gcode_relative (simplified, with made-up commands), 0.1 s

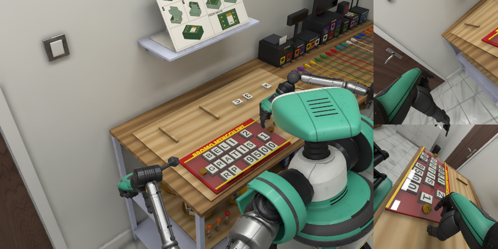R 461 -273 891, 1 0 -100, 29 96 0, 27, tips 15 18 124, 15 76 126, 6 44 74, -10 40 66, -21 39 59. L 417 417 982, 0 1 -100, -100 1 0, 72, tips 15 12 123, 15 -106 124, 6 -44 74, -10 -40 66, -21 -39 60. Base. Camera -317 776 1898, 62 -48 -62, -64 -77 -5

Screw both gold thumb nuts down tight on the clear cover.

T1 G91 G1 X-1.2 Y2.7 Z0.7 A0.0 B0.0 C2.0 S26.5
